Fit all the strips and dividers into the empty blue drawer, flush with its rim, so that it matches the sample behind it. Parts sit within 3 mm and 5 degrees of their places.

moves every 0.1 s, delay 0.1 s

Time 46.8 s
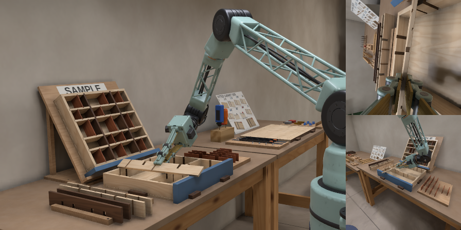C507 R485592646454550427530587540008e556460639

R500500500
R501497500
R501492500502500499500
R501486499503499498500
R501484497506497496500
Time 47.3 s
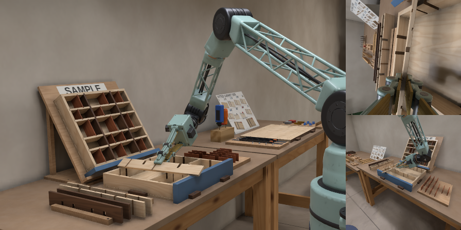C507 R485591647454551427530586540008e556459638

R501486497509494494500
R500490498510491494500
R498493499510488494500
R497495502511486494500
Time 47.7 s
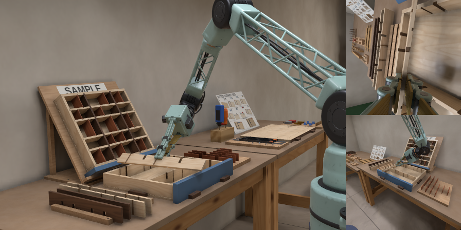C507 R486585645462561431532579552008e554448631

R497496503511485495500
R498497504512484496500
R499497504512484496500
R500496505512485496500
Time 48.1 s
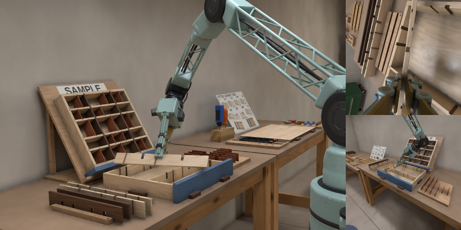C507 R485584647481574435524567570008e547444624

R501497505513485497500
R501497504513484498500
R500496504513484499500
R498497506513484499500
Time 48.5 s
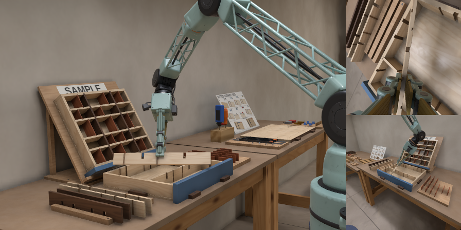C507 R485582649497585447508553584008e541439616

R497498507513485500500
R495497509513485501500
R494497510513485501500
R492498512513485502500
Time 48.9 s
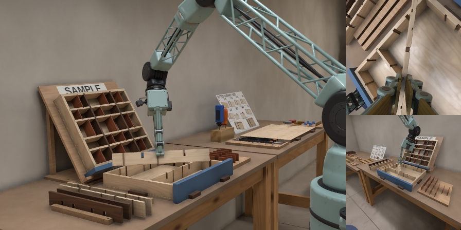C507 R484581652506593463487537592008e538433608

R491498512512484503500
R492498513512484504500
R492499514512485504500
R491499514511485505500
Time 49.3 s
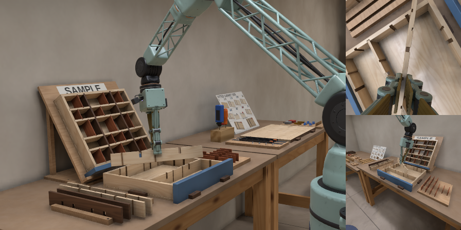C507 R480580657508598481465521591008e536428601

R491499514510485505500
R493499516508485504500
R493499517506485504500
R492500517504485503500
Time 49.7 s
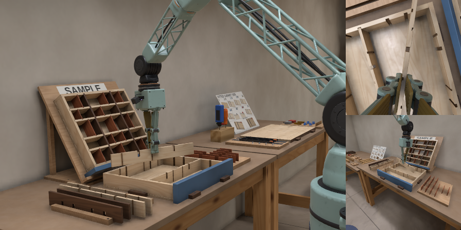C507 R477580663504600495444506583008e536424597

R492500516503486503500
R492500516502486502500
R493501514501486501500
R494507511501488501500
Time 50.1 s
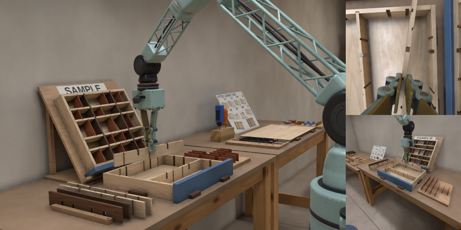C507 R473580670501600499427501568008e535426599

R496511508501491500500
R497513505501494500500
R498512502501497501500
R499508501501499501500
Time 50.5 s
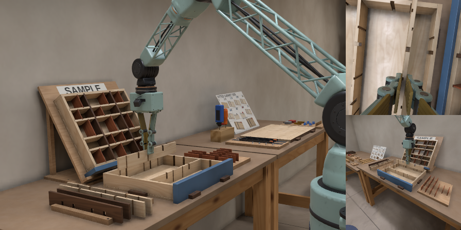C507 R471584674501600499418501557008e533430602

R500504500
hold
hold
hold
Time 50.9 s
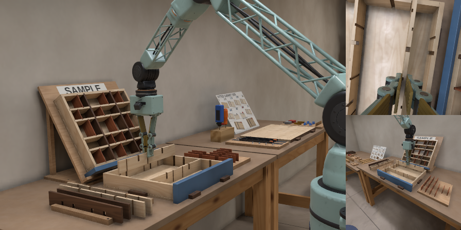C507 R471587674500600500417500556008e533431602

R501501500500499500500
R501502500
R500504500
R500505500
R500506500
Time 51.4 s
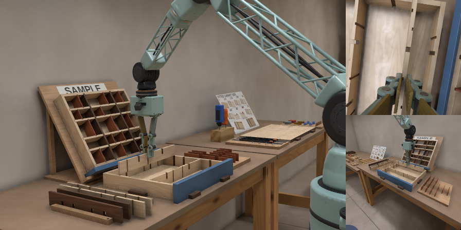C507 R471588674500600500417500555008e533432603

R500504500
hold
hold
hold
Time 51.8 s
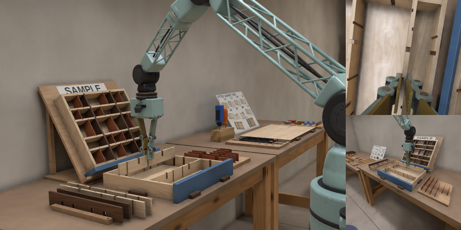C507 R471590674500600500417500555008e532433603

R500500500
R500501500
R500504500
R501509500
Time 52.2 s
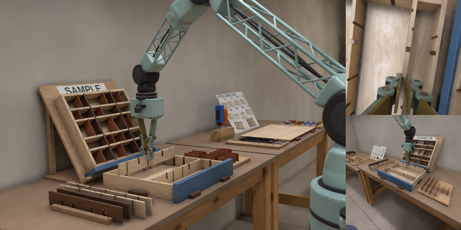C507 R471590674500600500417500555008e532433603

R501516500
R500521500
R500521500
R500516500
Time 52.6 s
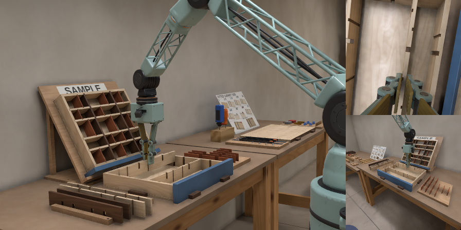C507 R471596674500600500417500555008e531436605

R500509500
R500504500
hold
hold
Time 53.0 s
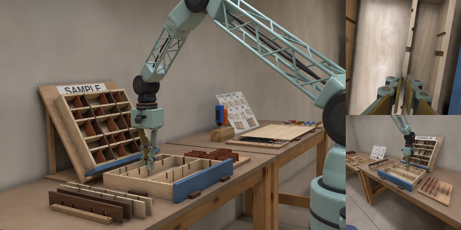C507 R471600674500600500417500555008e530438607

R500502500500500500510
hold
hold
hold
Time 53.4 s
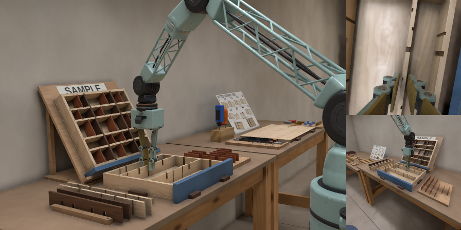C507 R471601674500600500417500555018e529439607

R500499500
R500496500
R500491500
R500481500
R500474499
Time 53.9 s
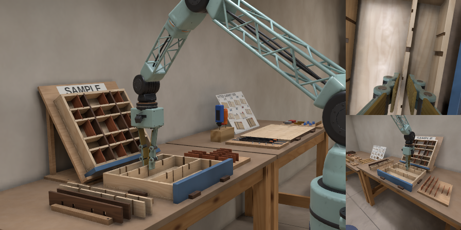C507 R471599674500600500417500555018e530437606

R499477496500502500500
R497487491499505499500
R493496484499509499500
R490498476500513500500
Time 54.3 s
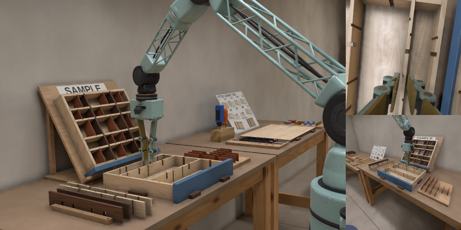C507 R471591672500600500419500558018e532432603

R487499470500515500500
R487501467499517500500
R487500467499518500500
R487499467499518500500
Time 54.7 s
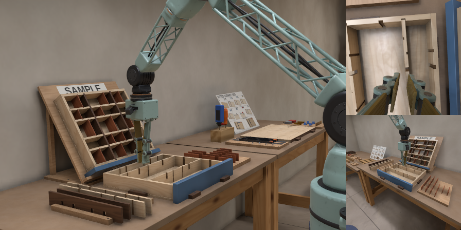C507 R466590660500600501434499575018e529429596

R487499467499518500500
R486501468499517500500
R487500467499517500500
R487500467499518500500
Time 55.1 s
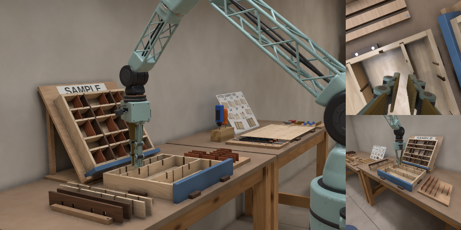C507 R461590646500600501456499590018e525425588

R487500467499518500500
R486500468499517500500
R487500467499517500500
R488500467499518500500
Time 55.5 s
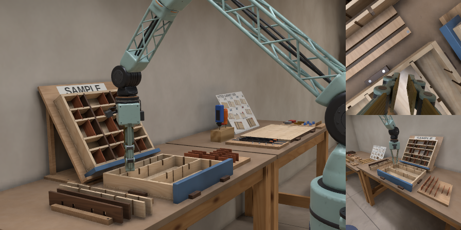C507 R455590631500600501482499598018e521422579

R487500467499518500500
R486500467498517500500
R486499468498517501500
R487500468499518501500
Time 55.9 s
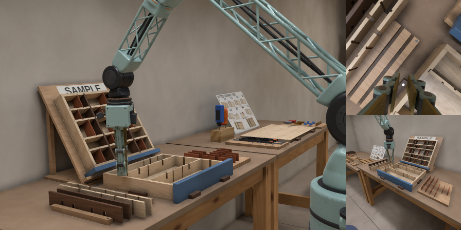C507 R450590617501600501509499600018e518421571

R487500467499518500500
R487501467499517500500
R488502468499517500500
R489503470499516500500
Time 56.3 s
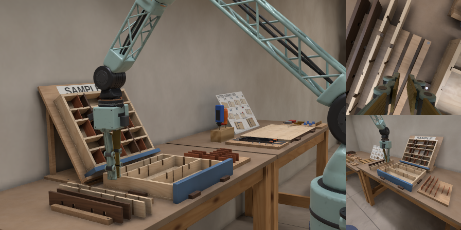C507 R444590603500600501536499593018e514419563

R490505476499512500500
R492507482499509501500
R495505489499506501500
R498502495
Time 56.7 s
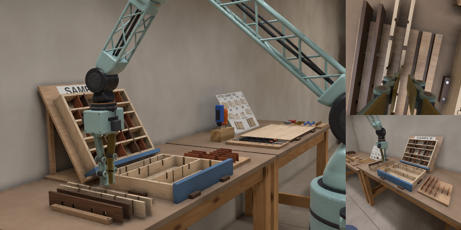C507 R440592592500600501553499585018e511420557

R500501499
R501501500499500500500
R500500500
hold
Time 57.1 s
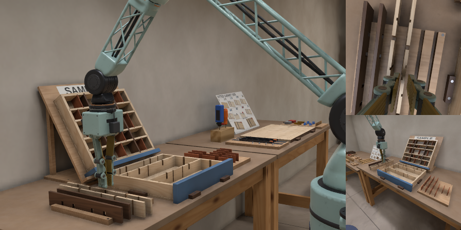C507 R440593591500600500555500583018e510420557

hold
hold
R500506500
R500513500
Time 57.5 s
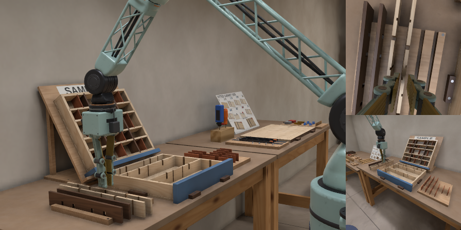C507 R440593591500600500555500583018e510420557

R500519500
R501519500
R500514500
R500507500
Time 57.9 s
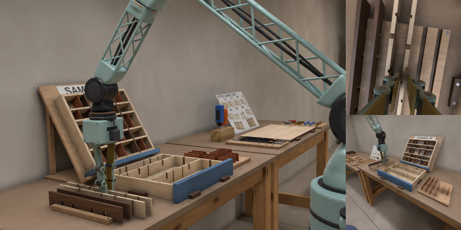C507 R440601591501600500555500583018e507424559

hold
R500500500500500500482
hold
hold
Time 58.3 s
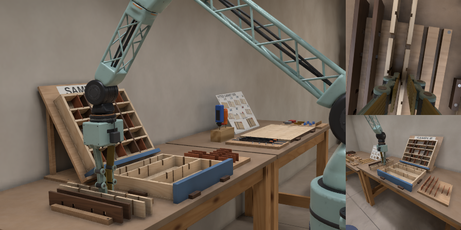C507 R440602591501600500555500583018e506425559

hold
hold
hold
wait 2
R500497500
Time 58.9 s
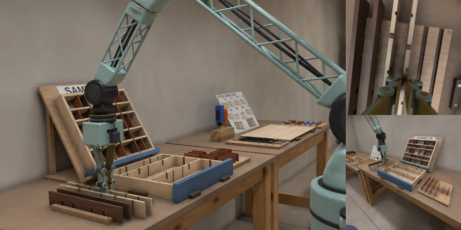C507 R440602591501600500555500583008e506425559

R500491500
R500479500
R500468500
R501462500500500500500
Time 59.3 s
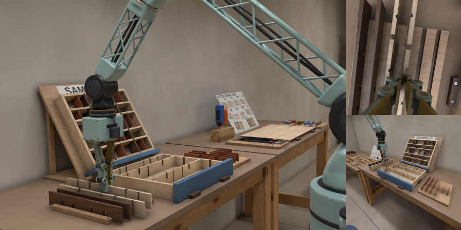C507 R440595591500600500555500583008e508422558

R502464501500499500500
R506475505500496500500
R512487510499493499500
R520496516499488499500
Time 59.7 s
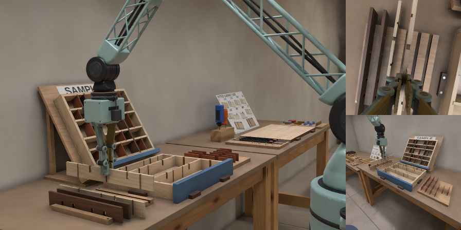C507 R442582592499600501552500586008e516414555

R526498520500484500500
R529499523500483500500
R530500523500482499500
R531501524501481499500
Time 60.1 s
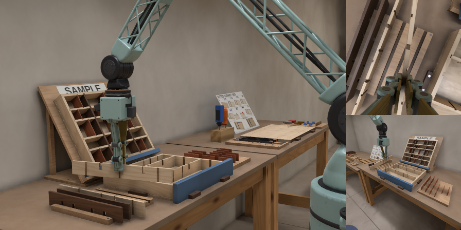C507 R453582601499600499530501595008e522411560

R532500524501481499500
R531499524501482499500
R531499524501482498500
R531500524501482498500
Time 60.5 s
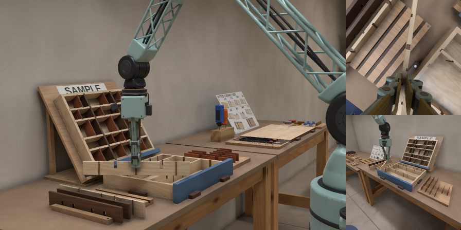C507 R466582612499600499502501600008e529409566

R531500524501481499500
R531500523500481499500
R531499523501482499500
R530499524501482499500
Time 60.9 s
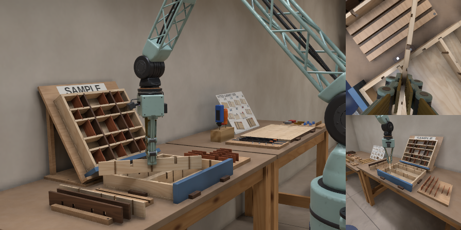C507 R479582622499600499473500596008e536407573

R531499524501481499500
R531500524501481499500
R531500524501482499500
R531500524501482499500
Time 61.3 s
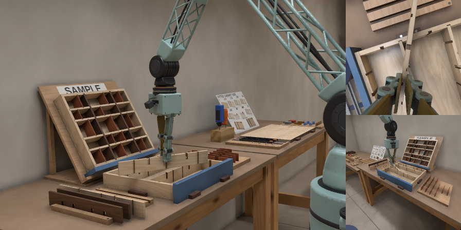C507 R492582633499600500447500585008e544406579

R531499524500482499500
R529499523501482499500
R527500521501484499500
R522503516501487499500
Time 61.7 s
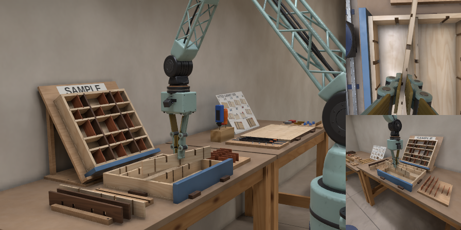C507 R505582643499600499425500567008e552405585

R517507513501490499500
R510510508501494499500
R505511504501497499500
R502509501
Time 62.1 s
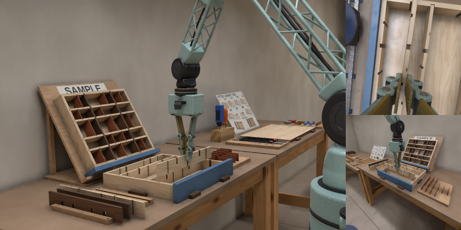C507 R511585648499600500417500556008e555407590

R501505500
hold
hold
R500500500500499500500
R500501500
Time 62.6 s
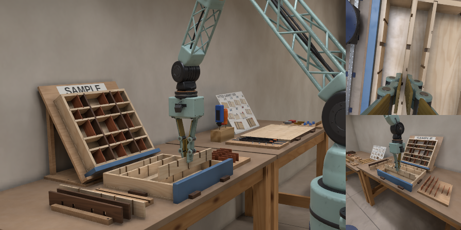C507 R512587648500600500417500556008e554408591

R500504500
R500506500
R500506500
R500505500
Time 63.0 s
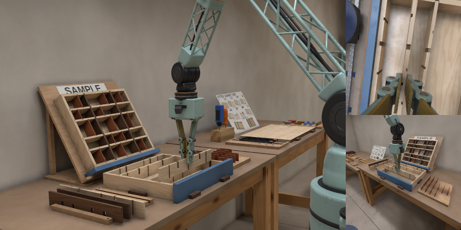C507 R511589648500600500417500555008e553409592

hold
hold
hold
hold
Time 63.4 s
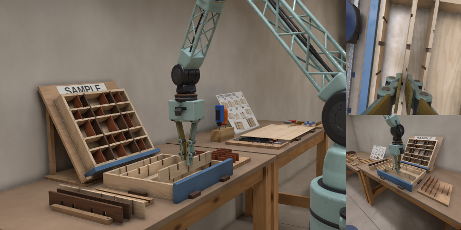C507 R511590648500600500417500555008e553410593

R500504500
R500509500
R500516500
R500520500
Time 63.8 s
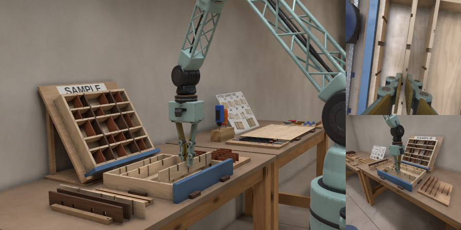C507 R511592648500600500417500555008e552411594

R500520500
R500516500
R500509500
R500504500
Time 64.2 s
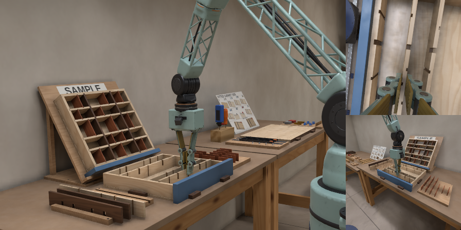C507 R511600648500600500417500555008e549416598

R500502500
hold
hold
R500502500500500500510
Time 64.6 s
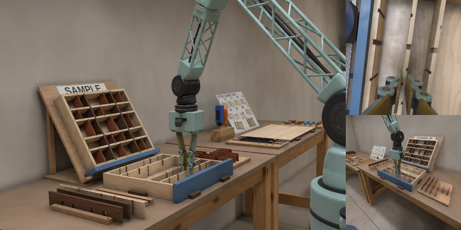C507 R511601648500600500417500555008e549416598

hold
hold
hold
hold
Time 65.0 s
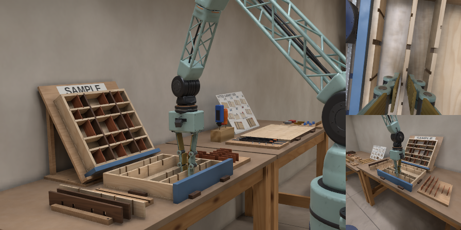C507 R511601648500600500417500555018e548417598

hold
R500497500
R500493500
R500486500
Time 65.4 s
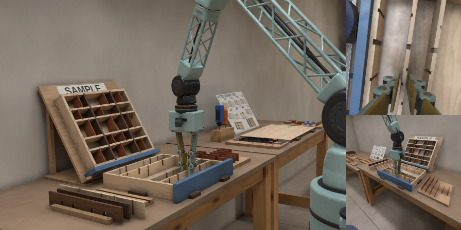C507 R512601648500600500417500555018e549416598

R500477500
R498475498500501500500
R494481496500503500500
R488491490499507499500
